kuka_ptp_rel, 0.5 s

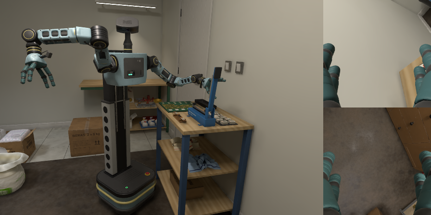R joints 126 26 72 101 -99 -94 -67, 164 -655 320, 40 -13 -91, 38 -88 30, 112, tips 19 -66 131, 19 66 131, -19 66 131, -19 -66 131. L joints 15 49 -12 106 46 -27 30, 638 293 238, 94 -29 -19, -29 -31 -91, 112, tips 19 66 131, 19 -66 131, -19 -66 131, -19 66 131. Torso joints 719. Base. Camera 1184 -1019 468, -60 76 -27, 78 63 2

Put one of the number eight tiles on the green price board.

R: PTP_REL {A1 -0.05, A2 -0.02, A3 0.07, A4 0.05, A5 0.04, A6 0.05, A7 -0.01}
L: PTP_REL {A1 -3.81, A2 -3.42, A3 12.08, A4 -0.46, A5 13.39, A6 -25.16, A7 29.02}
